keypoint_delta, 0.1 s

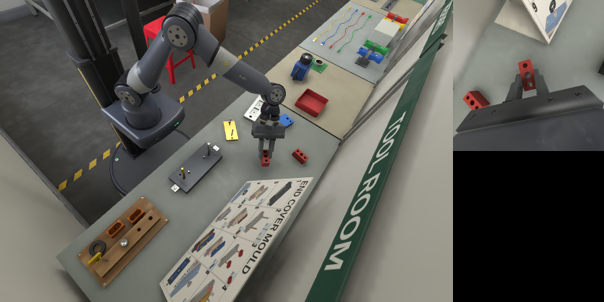R 207 662 399, 3 80 -60, -100 0 -5, 25. Base. Camera 721, 8 85 52, 100 -9 0

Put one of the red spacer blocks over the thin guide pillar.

R444483485492500504543500501 B500500500
